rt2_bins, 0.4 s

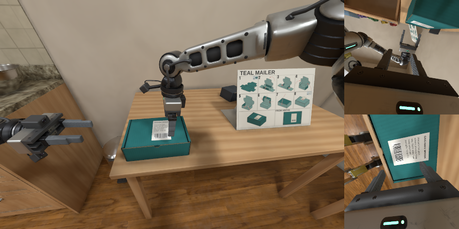R 453 -41 919, 0 6 -100, 100 0 0, 92. L 392 213 970, 1 -99 -11, 100 1 0, 50. Base. Head -7 36. Camera 127 -10 1200, 80 -10 -59, -12 -99 0

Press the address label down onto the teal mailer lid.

0 114 90 178 143 128 128 29 128 128 128 128 128 128 139 128 128 128 128 128
